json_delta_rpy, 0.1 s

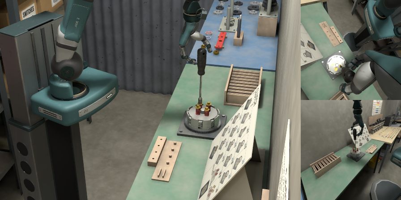R 421 321 296, 49 34 -80, -66 -45 -60, 54, tips 15 12 124, 23 81 125, 6 81 125. Base. Camera 1182 -1097 1041, -50 71 -50, 83 56 -2

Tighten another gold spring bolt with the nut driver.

{"arm": {"grip": 0.46, "thumb": {"thumb_x": 0.0, "thumb_y": 3.1, "thumb_z": 0.0}, "index": {"index_x": 0.0, "index_y": -2.5, "index_z": 0.0}, "middle": {"middle_x": 0.0, "middle_y": -2.5, "middle_z": 0.0}}}
